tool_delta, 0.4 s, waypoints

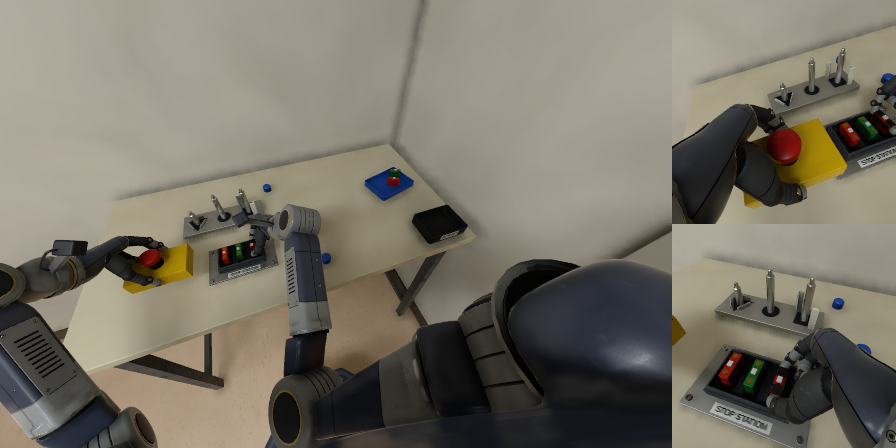R -226 519 362, -50 85 -19, -35 1 94, 22, tips 15 21 124, 15 71 125, 6 44 73, -10 40 66, -21 39 59. L -405 461 263, 42 89 16, 35 0 -94, 70, tips 15 -4 125, 24 -89 125, 6 -89 125, -10 -43 56, -22 -42 51. Base. Head -20 50. Camera 561, 0 77 64, 100 0 0

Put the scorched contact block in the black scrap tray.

R511499483500500500484t501520496i502479495m500500496r500500495l501501496 L500500500500500500485t502471497i499516499m500513498r500501500l500500500 B500500500
